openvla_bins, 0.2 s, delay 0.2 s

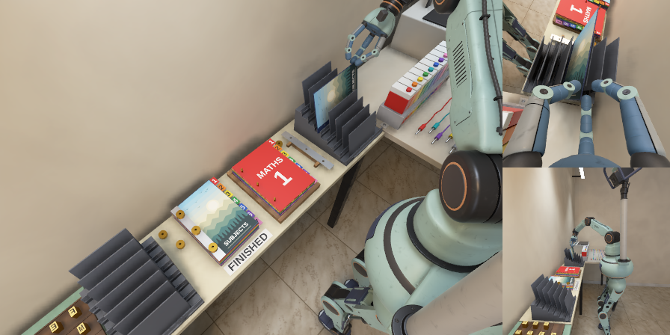R 318 -336 919, -53 78 35, -53 -62 58, 20, tips 0 -18 146, 15 9 147, -15 9 147. Base. Camera 803, -6 -57 -82

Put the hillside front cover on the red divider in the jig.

129 129 130 128 128 128 35 128 128 128 128 128 128 128 128 128 128 128 128
